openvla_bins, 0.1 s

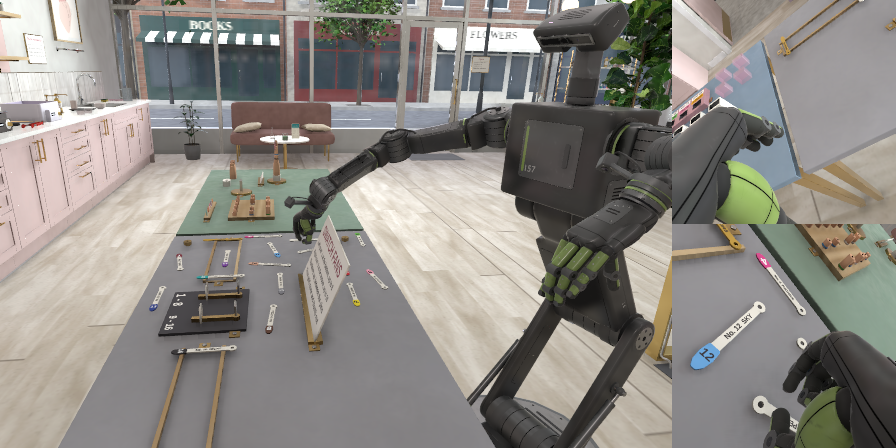R -107 62 1465, -2 95 31, -52 -28 81, 8, tips 18 31 106, 18 63 108, 6 43 74, -10 40 66, -22 39 60. L 366 94 680, -2 95 32, 97 -6 24, 96, tips 15 12 123, 21 -106 124, 4 -106 125, -13 -107 122, -28 -104 102. Base. Camera 561, 2 -95 -32

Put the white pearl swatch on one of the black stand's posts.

129 130 129 128 128 128 21 128 128 128 128 128 128 128 128 128 128 128 128 128 128 128 128 128 128 128 128 128 255 128 128 128 128 128 128 128 128 128 128 128 128 128 128 128 128 128 128
